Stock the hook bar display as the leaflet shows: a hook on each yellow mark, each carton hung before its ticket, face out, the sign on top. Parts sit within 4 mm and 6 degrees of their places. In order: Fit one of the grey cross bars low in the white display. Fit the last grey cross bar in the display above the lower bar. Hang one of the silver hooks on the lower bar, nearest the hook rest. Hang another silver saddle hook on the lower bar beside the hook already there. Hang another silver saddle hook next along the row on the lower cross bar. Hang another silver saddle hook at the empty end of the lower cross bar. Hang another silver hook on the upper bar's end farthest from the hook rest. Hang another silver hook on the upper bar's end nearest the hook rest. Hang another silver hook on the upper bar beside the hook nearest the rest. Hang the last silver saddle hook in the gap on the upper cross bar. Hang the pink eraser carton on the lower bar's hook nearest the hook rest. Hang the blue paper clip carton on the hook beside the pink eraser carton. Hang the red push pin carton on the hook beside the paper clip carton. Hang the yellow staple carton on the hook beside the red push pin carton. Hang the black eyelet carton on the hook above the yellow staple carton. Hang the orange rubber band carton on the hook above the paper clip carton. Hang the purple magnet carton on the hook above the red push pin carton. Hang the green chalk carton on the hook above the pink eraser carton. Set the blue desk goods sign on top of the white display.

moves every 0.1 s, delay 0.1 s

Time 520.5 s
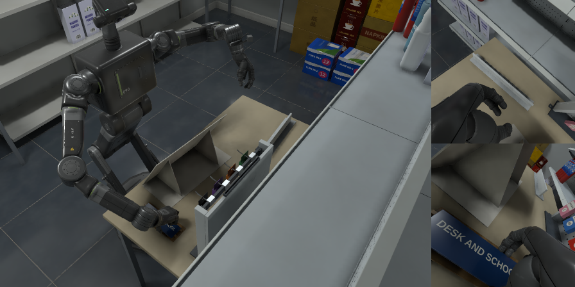C544 R448807445501600501562499578055t515509624i524579625m506579625r490542556l478542551e372727451 L530720572479569431423445469024t515461624i521419626m504425625r491467567l480466561e495705666

hold
hold
R501487501e497491496 L495497488499504497500
R504475502499501498500e492484493 L490496475497508493500
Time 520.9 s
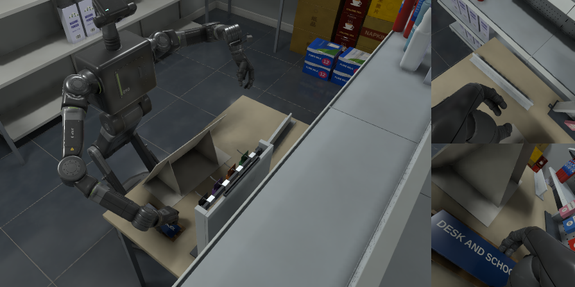C544 R448807446501600501562499578055t515509624i524579625m506579625r490542556l478542551e372727451 L530720572479569431422445469024t515461624i521419626m504425625r491467567l480466561e495706665

R512465505494504495500 L484495461496512489500
R519463509490507492500 L482495455496514487500
R525458512488508489500 L480494452495515487500
R526455513487508488500 L481494452495515487500
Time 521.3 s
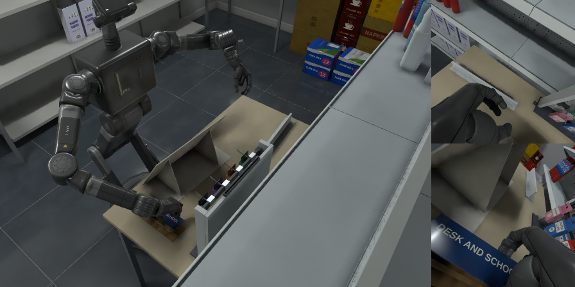C544 R454794447508599492567501574055t515509624i524579625m506579625r490542556l478542551e367721448 L524718557477569431411456486024t515461624i521419626m504425625r491467567l480466561e500712656

R525453515487506486500 L481494452495515487500
R523452516487505485500 L481494452494515486500
R520451515488504484500e491482496 L481494453494515486500
R518452516490503483500e492485497 L481494453495515487500
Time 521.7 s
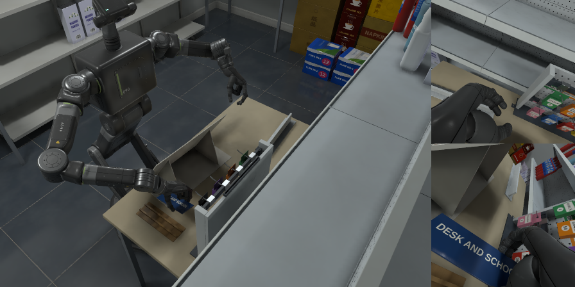C544 R465775452525593473573500568055t515509624i524579625m506579625r490542556l478542551e362713446 L517716537475568431404473508024t515461624i521419626m504425625r491467567l480466561e506719641

R515451517491502482500e490489498 L481493452495515487500
R513452518491501481500e490494499 L481494453495515487500
R511451518492500481500 L481494453494515487500
R510451520494500481500 L482494455495515487500
